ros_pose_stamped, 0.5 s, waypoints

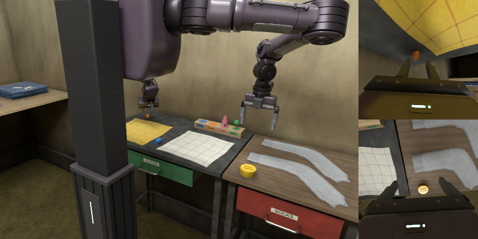R 394 -327 960, 0 0 -100, 0 -100 0, 110. L 514 334 850, 43 49 -76, -75 67 0, 41. Base. Camera -557 -554 1327, 79 49 -36, 53 -85 1
right_pose: {position: {x: 0.3936, y: -0.3265, z: 0.9599}, orientation: {x: -1.000, y: 0.000, z: 0.001, w: 0.001}}
right_gripper: {position: 0.1100}
left_pose: {position: {x: 0.5143, y: 0.3343, z: 0.8503}, orientation: {x: -0.382, y: 0.856, z: 0.143, w: 0.316}}
left_gripper: {position: 0.0409}
base: {forward: 0.0000, left: 0.0000, turn_left: 0.000}

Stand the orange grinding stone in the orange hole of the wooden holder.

right_pose: {position: {x: 0.3939, y: -0.3265, z: 0.9598}, orientation: {x: -1.000, y: 0.000, z: 0.001, w: 0.001}}
left_pose: {position: {x: 0.5340, y: 0.3447, z: 0.8184}, orientation: {x: -0.378, y: 0.858, z: 0.142, w: 0.317}}
